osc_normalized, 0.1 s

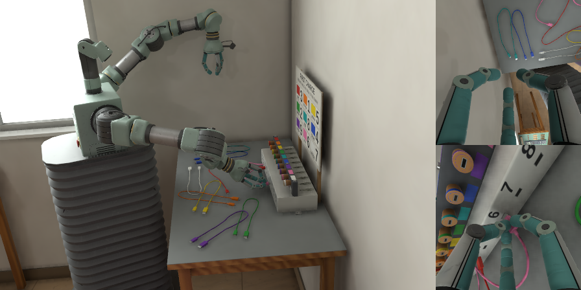R 598 -290 41, 80 -26 -55, -51 20 -84, 4, tips 0 -4 145, 13 4 145, -13 3 146. L 599 177 407, 0 0 -100, 0 -100 0, 30, tips 0 23 147, 20 -11 147, -20 -11 147. Camera -118 -1737 902, 32 86 -39, 93 -37 -7

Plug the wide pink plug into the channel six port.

[0.004, -0.003, 0.000, 0.000, 0.000, 0.000, 1.00, 0.000, 0.000, 0.000, 0.000, 0.000, 0.000, 0.000, 0.000, 0.000, 0.000, 0.000, 0.000, 0.000, 0.000, 0.000, 0.57, 0.000, 0.000, 0.000, 0.000, 0.000, 0.000, 0.000, 0.000, 0.000]
